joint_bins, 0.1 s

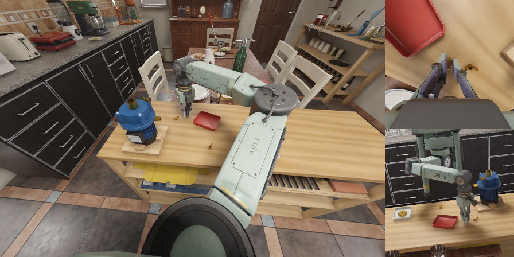R joints 36 106 -92 89 -73 89 16, 772 91 32, -1 0 -100, -59 81 1, 11. Torso joints 600. Base. Head 5 47. Camera 236 7 489, 68 6 -73, 9 -100 0

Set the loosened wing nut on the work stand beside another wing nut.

128 127 127 128 127 127 128 1 128 128 128 128 128 128
